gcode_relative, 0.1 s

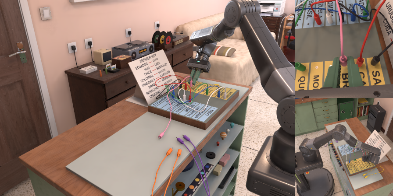R 578 -269 91, 0 71 -71, 100 -1 0, 11. Base. Camera 38 799 562, 56 -71 -43, -80 -60 -4

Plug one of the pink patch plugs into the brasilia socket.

G91 G1 X0.0 Y0.0 Z0.0 A0.0 B0.0 C0.0 S0.4
